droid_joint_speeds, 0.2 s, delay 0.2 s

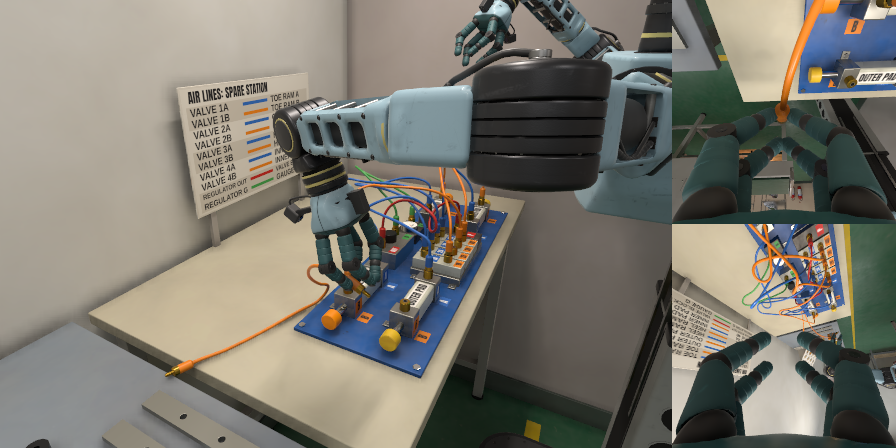R joints 123 80 -80 114 -53 86 77, 398 -229 461, 32 56 -77, -87 50 0, 26, tips 19 -21 131, 19 21 131, -19 21 131, -19 -21 131. L joints 120 74 -126 103 -73 101 -66, 365 383 189, -38 -2 -93, -3 -100 3, 8, tips 18 10 130, 19 -14 131, -19 -6 130, -19 4 130. Torso joints 773. Base. Camera 132 839 495, 47 -78 -40, -86 -51 -2

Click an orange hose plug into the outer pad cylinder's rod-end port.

[0.00, 0.00, 0.00, 0.00, 0.00, 0.00, 0.00, 0.76, 0.000, 0.000, 0.000, 0.000, 0.000, 0.000, 0.000, 0.000, 0.000, 0.000, 0.000, 0.000, -0.08, 0.56, 0.11, 0.39, 0.00, -0.50, -1.24, 1.00, 0.000, -0.023, -0.022, 0.000, 0.030, -0.035, 0.000, 0.030, -0.035, 0.000, -0.030, -0.037, 0.000, 0.000, 0.000, 0.00]
